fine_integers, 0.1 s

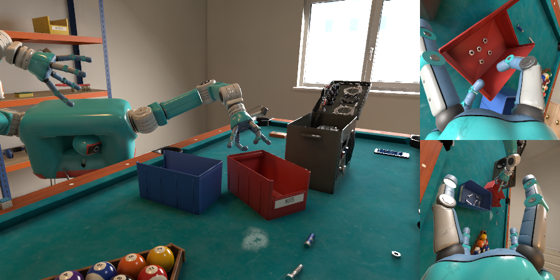R 447 116 375, -19 87 -45, 88 36 31, 126, tips 0 -73 123, 72 0 123, 0 72 123, -72 0 123. L 471 641 153, 62 20 -76, 64 43 63, 35, tips 0 24 112, 97 0 108, 0 -24 111, -94 0 110. Camera 1338 349 433, -95 17 -27, 17 99 0
44741,11635,37526,-10528,-19460,-10274,12610,0,-7255,12322,7237,0,12328,0,7238,12328,-7237,0,12328,47129,64141,15338,12836,22394,7065,3456,0,2407,11153,9686,0,10781,0,-2389,11112,-9446,0,11016

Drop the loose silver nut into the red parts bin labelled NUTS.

44749,11610,37519,-10532,-19455,-10275,12610,0,-7253,12323,7235,0,12329,0,7235,12329,-7235,0,12329,46269,63859,14726,14379,21498,7409,3438,0,2357,11137,9596,0,10879,0,-2412,11074,-9631,0,10856
